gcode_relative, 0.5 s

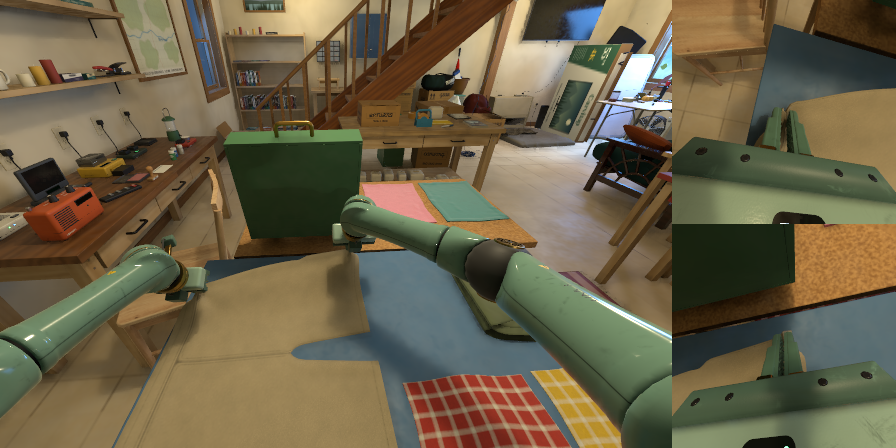R 709 -277 857, 53 -14 -84, -26 -97 -1, 3. L 715 146 830, 52 -14 -84, -27 -96 0, 10. Base. Head -20 34. Camera 145 -30 1340, 79 -28 -55, -34 -94 -1

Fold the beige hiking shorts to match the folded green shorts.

T1 G91 G1 X-24.8 Y6.9 Z61.6 A-1.0 B-3.0 C-0.3 S0.0
T2 G91 G1 X-14.4 Y4.7 Z37.0 A-1.1 B-3.2 C0.4 S5.0
